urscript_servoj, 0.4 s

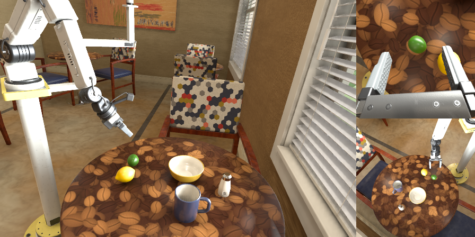R joints -24 42 117 -84 -30 -151, 485 271 915, 13 60 -79, 99 -13 6, 68. Camera 1173 -41 1308, -70 58 -41, 61 79 7
servoj([-0.4231, 0.7410, 2.0351, -1.4575, -0.5186, -2.6270])
rq_move(0)

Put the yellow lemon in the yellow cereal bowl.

servoj([-0.3400, 0.9524, 1.7987, -1.7516, -0.4523, -2.5552])
